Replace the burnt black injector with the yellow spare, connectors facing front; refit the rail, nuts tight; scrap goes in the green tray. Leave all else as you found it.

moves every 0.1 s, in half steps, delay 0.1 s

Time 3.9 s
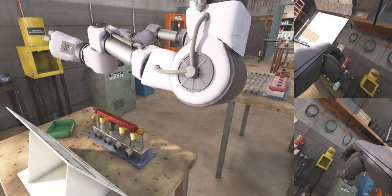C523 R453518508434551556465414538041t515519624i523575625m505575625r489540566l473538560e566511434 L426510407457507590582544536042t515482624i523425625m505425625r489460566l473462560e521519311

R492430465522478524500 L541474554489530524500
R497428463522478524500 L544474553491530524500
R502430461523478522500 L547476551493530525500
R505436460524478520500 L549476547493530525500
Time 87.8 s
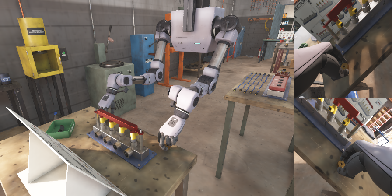C523 R442619463501600500451500413018t514529624i522563625m505561625r489540558l473538554e513579537 L518618397500600500580500560018t515472624i522439625m505439625r489460559l473462554e582579476

R495418496r500501499 L494404493
R494410493t501510497m500495498r500501499l500501499 L493398492r500499498l500499498
R493404490t501511497r500502499 L483394490500494500500
R492408483502498501500t501513497i499493498m500494498l500501499 L469404486500488500500
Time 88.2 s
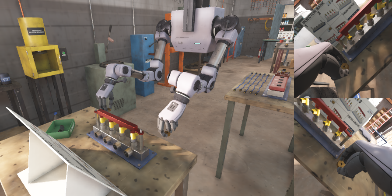C523 R442602462500600499451500413019t515528624i522563625m505561625r488542556l472539552e511576534 L517599396500600500580500560018t515472624i522439625m505439625r488459557l473461552e578575473

R487418465502492501500 L452428480500478500500
R484432444500488500500 L439452474500468500500
R479458426500484500500t500510498i500494499m500496499 L429476472500464500500
R478480415500482500500 L429492473500464500500
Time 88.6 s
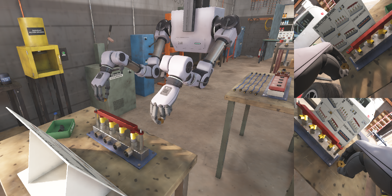C523 R439585455500600500455500411018t515528624i522563625m505561625r488543555l472540551e505568525 L508584392500600500570500571018t515472624i522439625m505439625r488458556l472461551e567566469

R481494414500480500500m500496498 L433500473498464499500
R481500423498482499500t502512497i500493498m500494497 L438502476498468499500
R486512449498488499500t502513496 L457512484498478499500
R492522474t502514496i499492497m500494497 L476522491499486502500
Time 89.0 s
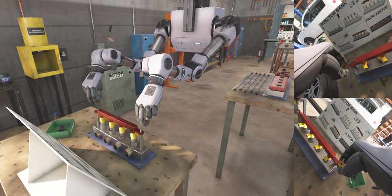C523 R435583438501600501468501405019t514528624i522563626m505561625r488543555l472540551e497554515 L494583386500600500550499587018t515472624i522439625m505439625r488458556l472461551e557554466

R500520491499498502500 L492520498
Rt501512497i500493498m500495498 L498510499
Rt501509498i500495499m500496499
hold
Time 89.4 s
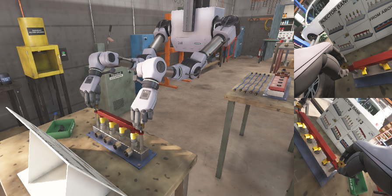C523 R434586434500600500471500404018t514529624i522563625m505561625r488543555l472540551e495551513 L490586385500600500544500590018t515472624i522439625m505439625r488458556l472461551e555552466

R500502500
R500506500i500494498 L500504500
R498510499 L500510500
R497510501 L500512500
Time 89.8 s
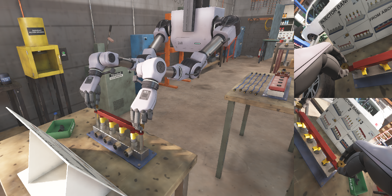C523 R434586434500600500471500404019t514528624i522563626m505561626r488543555l472540551e496551513 L490586385499600500544500590018t515472624i522439625m505439625r488458556l472461551e555552465

R497510501 L500512500
R498512499 L498510499
R500512500 L500512500
R500512500 L500512500
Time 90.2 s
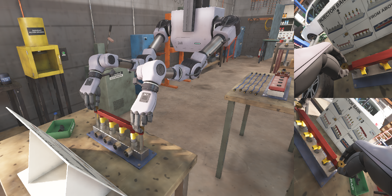C523 R434589434500600500471500404019t514528624i522563625m505561626r488543555l472540551e495551514 L490589385500600500544500590018t515472624i522439625m505439625r488458556l472461551e556553466

L500508500
Rt501511497
Rt502513496i500494498m500496498
Rt502514496i499493498
R500502500500502500500t502516496i499492498m500495498 L499504502500502500500t502484496r500499500l500499500
R500502500500530500500t502522493i499489497m500492496 L500504500500530500500t503478493i499511496m500510496
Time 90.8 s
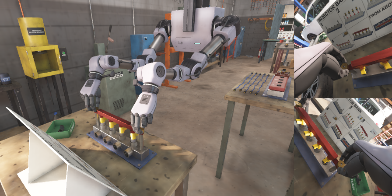C523 R434590434500600500470500404018t515528624i522563625m505560625r488543555l472540551e495551514 L490590385500600500544500590018t515472624i522439625m505439625r488458556l472461551e556553466

R500502500500568500500 L500504500501566498500i499512496
R500504500500588500500t503524492i499488496m500491496 L500502500500588500500t503477492m500510496
R500502500500592500500t503520494i499489497m500493497 L500502500500592500500t502481494i499510497m500508497
R500500500499564502500t501509498i500496499m500497499 L500500500500566500500t500492498i500504499m500503499
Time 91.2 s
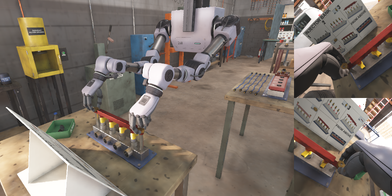C523 R434590434501600500430500428017t514529624i522562625m505559624r488543555l472540551e502554512 L490590385500600500580500560017t516472624i522439625m505440625r488457556l472460551e559554461

Rt501500500i500501500m500501500 Lt499500500i500500499m500499500
R500500500502478501500t501500500 L500500500501474503500t499500500i500499500
R503500499502442501500t501500500i500501500m500501500 L502500501502430501500t499500500m500499500
R520502500500446500500t500500499i500501500m500501500 L521502499500436500500t499500500i500499500m500499500
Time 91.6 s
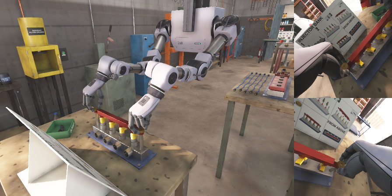C523 R434590434500600500425500434021t514526624i522564625m505561625r488543555l472540551e505553510 L490590385500600500583500555021t515474624i522437625m505438625r488457556l472460551e561552458

R540504503t500498500i500502500m500502500 L545504492t500502500i500499500m500498500
R519506524i500503499m500503499 L532506513498494499500t500503500i500498499m500498499
R475510554m500496497 L490506546t500502500
R438510538m500490496 L447506539t501500500i499506498
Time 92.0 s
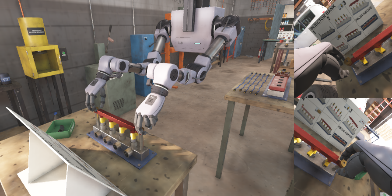C523 R437590435500600499438499421032t514525624i522569625m505575627r488543555l472540551e506557513 L495590385500600499569501572030t515476624i523425627m505435625r488457556l472460551e562558464

R434508496i499494499m500489496 L435508496i499514497
R487500443t500501500m500499500r500499502l500499501 L473504454m500508498
R543496421m500504502r500498505l500499504 L526494424t500499500i500499501m500501500r500501502l500501502
R573500461500500500500t501501500r500497506l500499504 L560498462i500496501m500498500r500502504l500502504
